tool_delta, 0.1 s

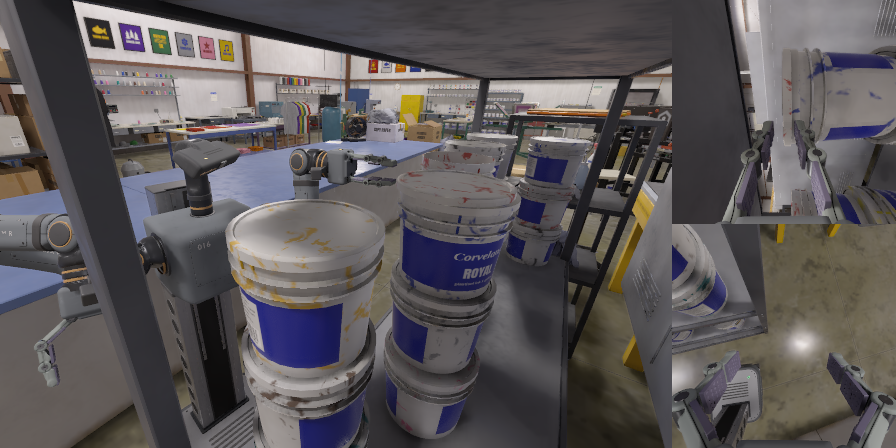R -382 424 377, 20 89 -41, -77 -12 -63, 106. L 112 154 659, 83 -3 -56, 2 100 -1, 27. Camera 1557, 0 39 92, 100 -1 0

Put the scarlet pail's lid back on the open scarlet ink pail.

R500500500500500500500 L500485467498500500500
